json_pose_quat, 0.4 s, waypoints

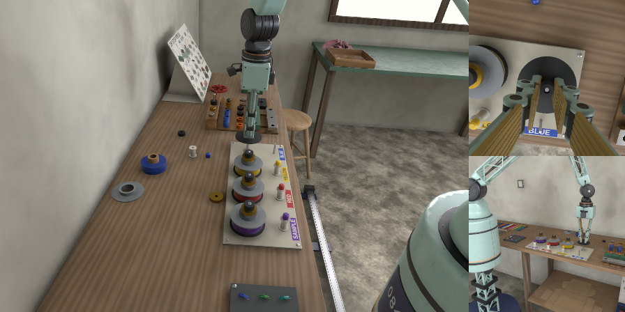R 387 -644 97, 0 0 -100, 0 -100 0, 19. Base. Camera 435 312 610, 0 -84 -55, -100 -4 6
{"arm": {"position": [0.387, -0.644, 0.097], "rotation": [0.001, -1.000, 0.002, -0.001], "gripper": 0.019}, "base": [0.000, 0.000, 0.000]}

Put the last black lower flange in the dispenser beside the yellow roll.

{"arm": {"position": [0.387, -0.644, 0.091], "rotation": [0.000, -1.000, 0.002, -0.001], "gripper": 0.011}}
